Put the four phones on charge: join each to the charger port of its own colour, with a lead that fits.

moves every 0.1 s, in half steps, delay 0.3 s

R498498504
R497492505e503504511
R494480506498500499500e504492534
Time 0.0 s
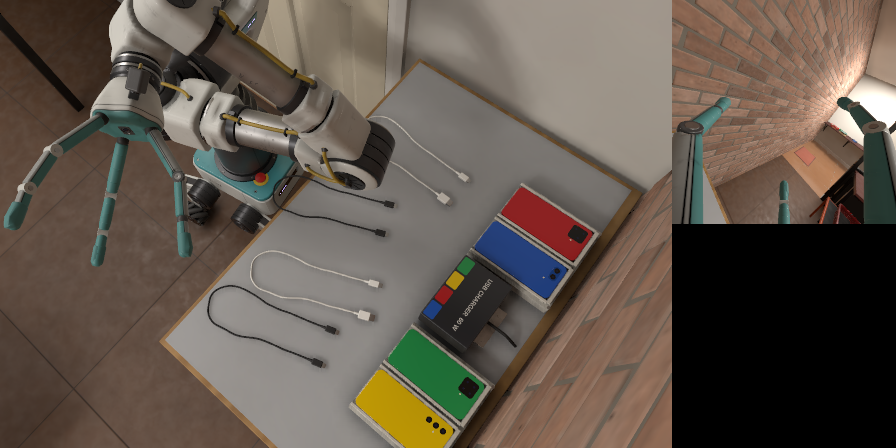C569 R423637296494507400400498506175t500404700i583548700m417548700e495687352

R492462510e503480557
R490446510e498468570
R492432510499500497500e495460572
R494430506e491458566
R498436504e489468553
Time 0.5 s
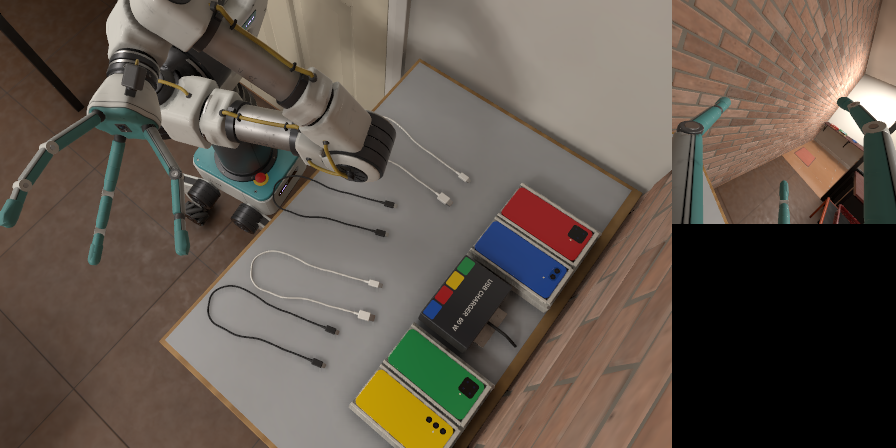C569 R422635296494507400400498506175t500404700i583548700m417548700e495684356

R501440503e486470547
R501442503e486474542
R501442503e484472542
R502442501e485470540
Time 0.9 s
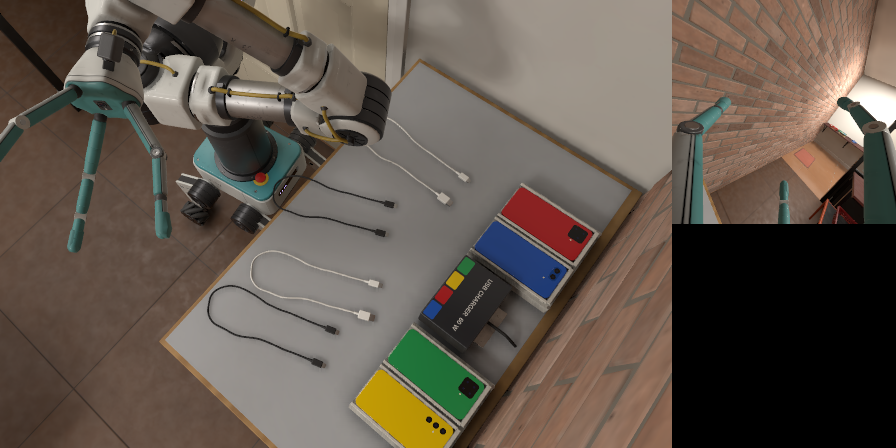C569 R421626297494507400400500506175t500404700i583548700m417548700e494676367

R502446501e484472534
R504442502499500502500e483470527
R504446502e483474518
R504448500e484476512
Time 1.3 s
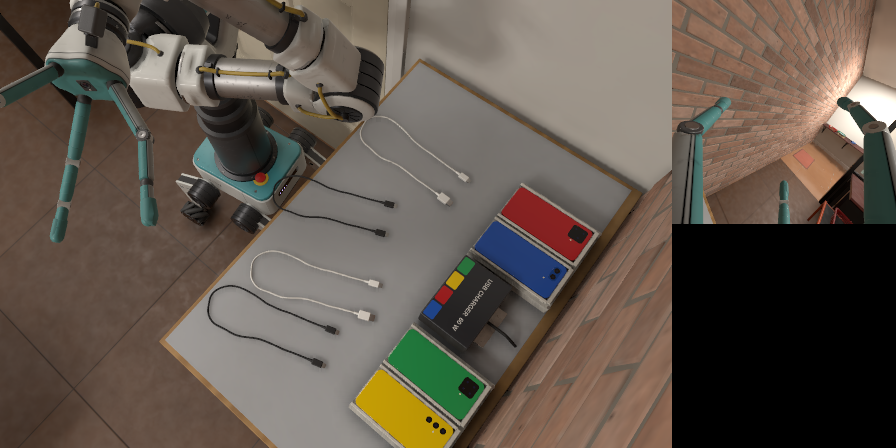C569 R421616297494507400400500506175t500404700i583548700m417548700e491670374

R505458498502500501500e484482509
R505470498e485490510
R504484500e490500506
hold
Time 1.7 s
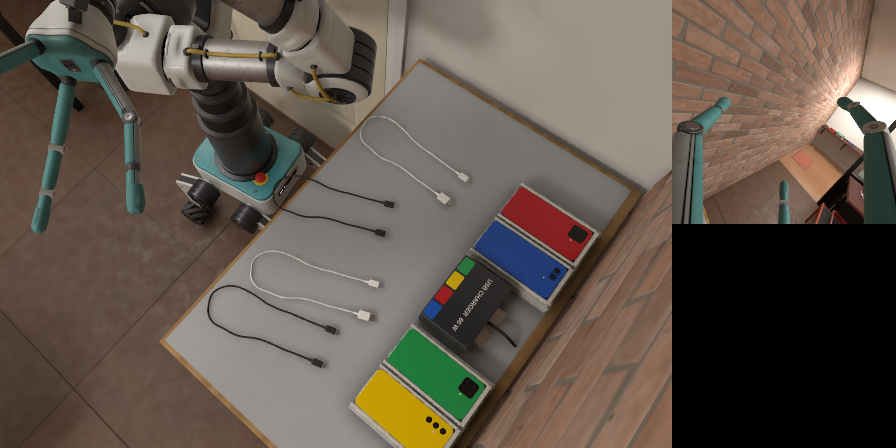C569 R422606297494506400400499506175t500404700i583548700m417548700e489664378

hold
hold
hold
hold
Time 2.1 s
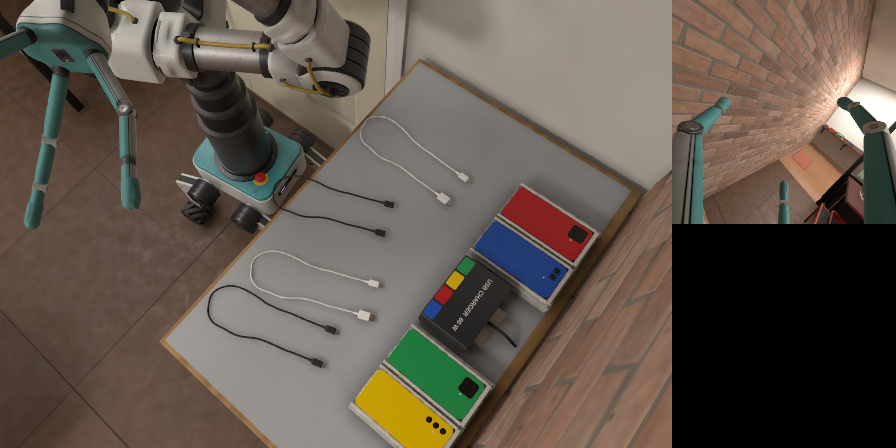C569 R423603296494507400400498506175t500404700i583548700m417548700e487663379

hold
hold
hold
hold
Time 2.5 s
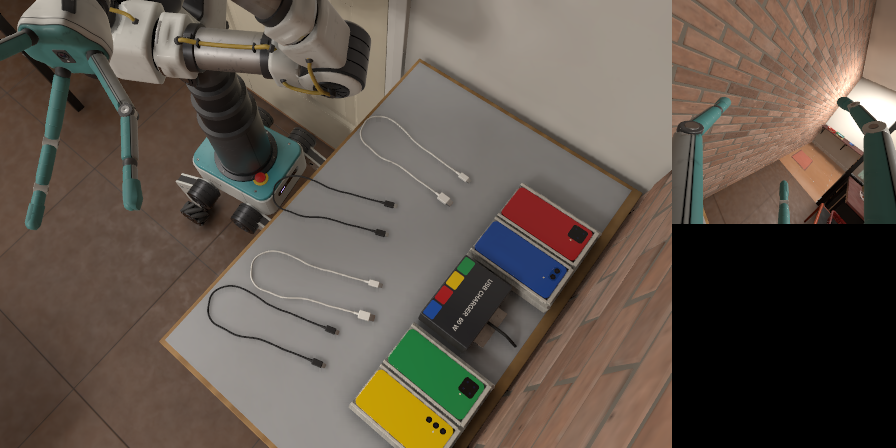C569 R423603296494507400400498506175t500404700i583548700m417548700e487663379

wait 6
R498496504499500502500
R496496503
R495496502500502504500
R491498500499506506500
R488498498499508511500e495524477
R484498496497510514500e492530468
R479496493496512516500e490532460
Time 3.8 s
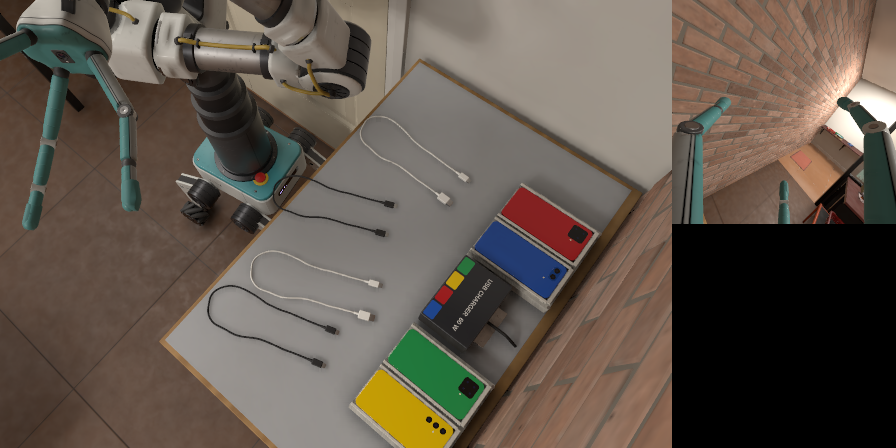C569 R422603296493507400400497507175t500404700i583548700m417548700e487663379

R476494494496514520500e489538458
R474492493495516522500e486542451
R473490492495518527500e481548447
R470490493494520531500e475554441
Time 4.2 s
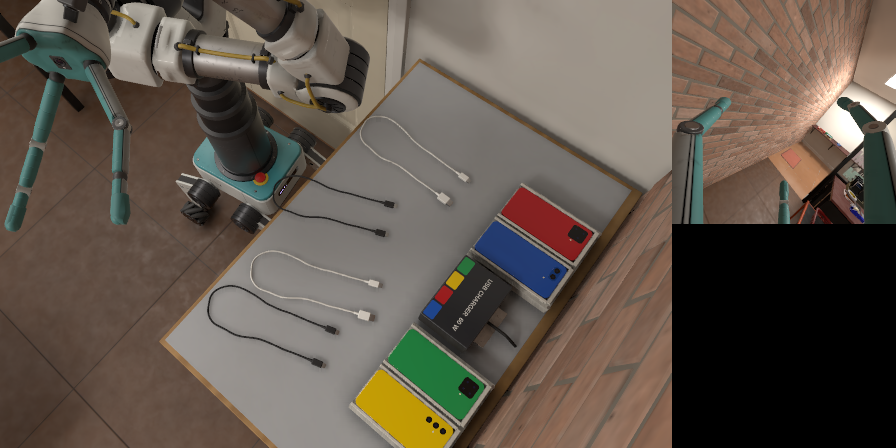C569 R419603294487505401401490513175t500404700i583548700m417548700e486666375

R470488493495522534500e472560435
R469486494493524537500e466566433
R470484497494526540500e459570430
R471480498492528544500e451574428
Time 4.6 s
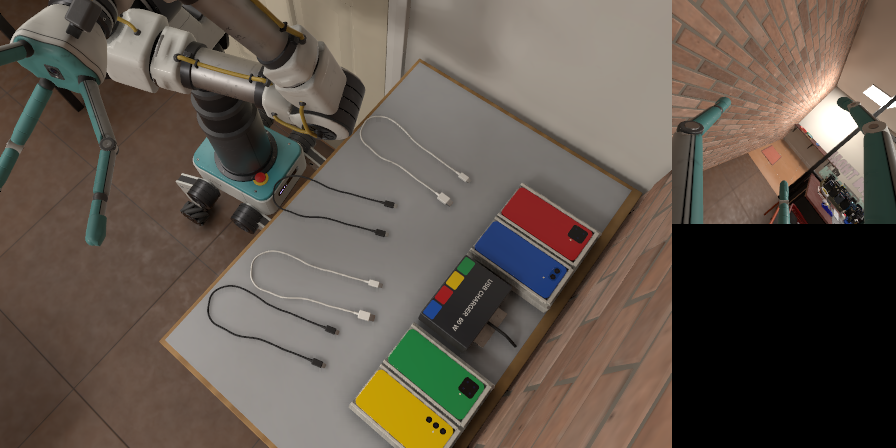C569 R415602293478500402405477522175t500404700i583548700m417548700e483673367

R474476502492530548500e442578423
R479472505492530553500e434580421
R485470508493532555500e423582419
R492466511492534560500e413582421
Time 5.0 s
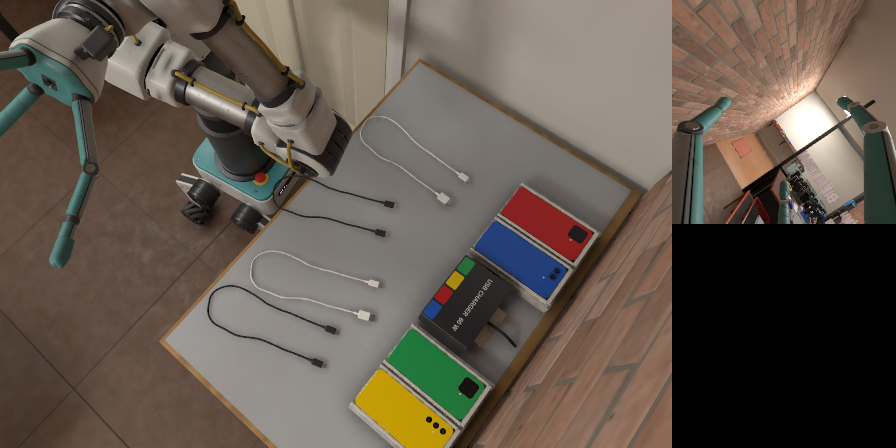C569 R409599292464489407418456537175t500404700i583548700m417548700e477683356

R500466516492534561500e401584423
R512464520491536566500e391582424
R523466524489538569500e378580427
R535468528490540572500e368578428
